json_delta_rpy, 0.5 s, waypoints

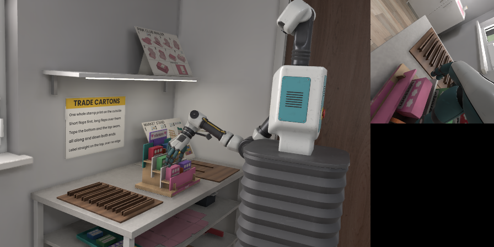R 543 -156 146, 31 -3 -95, 9 100 0, 92, tips 15 -7 124, 23 100 126, 6 100 125, -10 40 66, -21 39 59. Base. Camera -155 1289 575, 41 -90 -15, -91 -42 6

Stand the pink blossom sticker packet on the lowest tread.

{"arm": {"position": {"x": -47.2, "y": 3.7, "z": 73.1}, "rotation": {"roll": 0.0, "pitch": 0.1, "yaw": 0.0}, "thumb": {"thumb_x": 0.1, "thumb_y": 0.1, "thumb_z": 0.0}, "index": {"index_x": 0.2, "index_y": -0.1, "index_z": -0.5}, "middle": {"middle_x": -0.1, "middle_y": -0.6, "middle_z": 0.0}, "ring": {"ring_x": -0.1, "ring_y": -0.3, "ring_z": -0.5}, "little": {"little_x": 0.1, "little_y": -0.3, "little_z": -0.1}}, "base": {"forward": 0.0, "left": 0.2, "turn_left": 0.0}}
